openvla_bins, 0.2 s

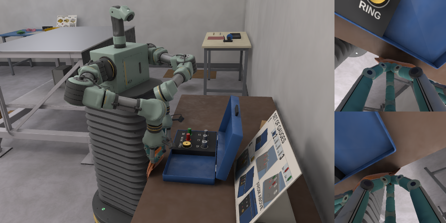R -53 197 1184, -3 86 51, -94 15 -30, 0, tips 0 -6 147, 5 4 146, -10 6 147. L -28 147 1293, -6 95 32, 76 25 -60, 1, tips 0 8 146, 6 -1 147, -10 -6 147. Base. Camera 735, -4 -91 -40

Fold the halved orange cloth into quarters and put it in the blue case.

161 131 123 123 142 103 20 128 128 128 128 128 128 128 128 128 161 131 123 123 139 102 19 128 128 128 128 128 128 128 128 128 128 128 128
